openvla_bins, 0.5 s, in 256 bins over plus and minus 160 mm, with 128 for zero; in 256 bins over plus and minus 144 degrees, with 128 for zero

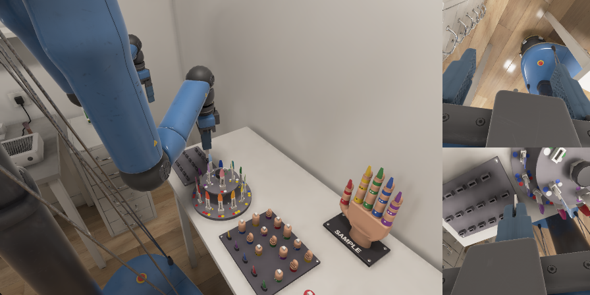R -48 -9 843, 5 81 58, 26 55 -79, 2. L -346 -229 1148, 5 81 58, 76 35 -55, 94. Base. Camera 634, -5 -81 -58

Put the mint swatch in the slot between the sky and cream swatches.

171 149 98 130 154 147 1 128 128 128 128 128 128 255 128 128 128
